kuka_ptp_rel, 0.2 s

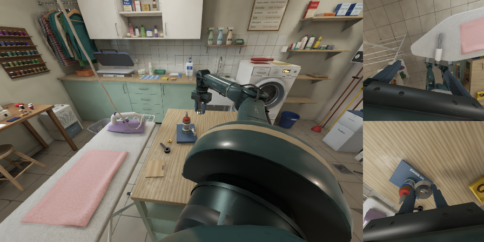R joints 46 88 -39 60 -95 95 65, 329 -703 205, 0 -1 -100, -100 8 0, 40. L joints -24 137 37 88 132 -94 25, 436 321 428, 0 0 -100, 0 -100 0, 110. Torso joints 477. Base. Head -58 33. Camera 76 -76 564, 44 -71 -55, -85 -53 0

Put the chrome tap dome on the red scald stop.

R: PTP_REL {A1 13.14, A2 -7.99, A3 -3.01, A4 -5.35, A5 -9.44, A6 6.09, A7 -5.67}
R: GRIP(34.0)
